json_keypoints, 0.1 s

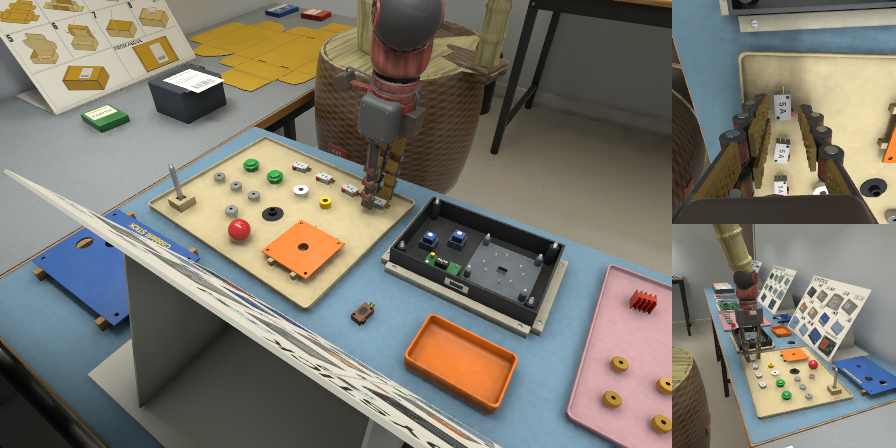R 337 235 31, 3 -10 -99, 98 20 1, 28. Camera 764 599 457, -51 -55 -66, -72 69 -1
{"arm": {"points": [333.5, 246.6, 150.6, 313.3, 229.7, 31.1, 360.3, 239.5, 31.4]}}

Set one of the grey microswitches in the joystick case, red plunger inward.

{"arm": {"points": [333.8, 246.4, 148.7, 313.7, 229.6, 29.2, 360.7, 239.4, 29.5]}}
